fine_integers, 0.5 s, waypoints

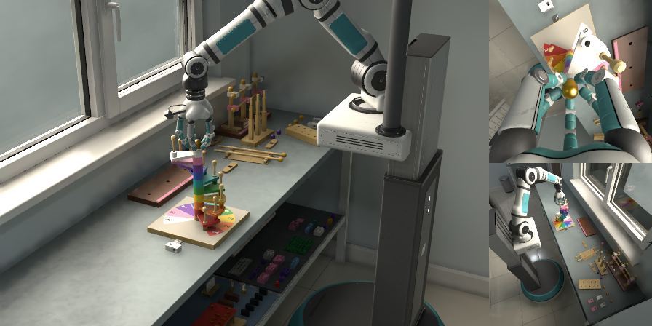R 493 385 1016, 0 0 -100, 20 -98 0, 32, tips 0 -24 147, 22 -7 146, 14 20 147, -14 19 146, -22 -7 147. Base. Camera -553 2126 1865, 41 -81 -41, -89 -45 0
49291,38494,101609,31234,3127,19,3220,0,-2383,14685,2249,-704,14621,1426,1960,14706,-1448,1944,14636,-2249,-736,14692,0,0,0

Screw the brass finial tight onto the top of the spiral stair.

49252,38521,101664,25504,18290,8,3503,0,-2531,14685,2441,-843,14653,1590,2158,14683,-1482,2019,14731,-2497,-786,14650,-1,1,0
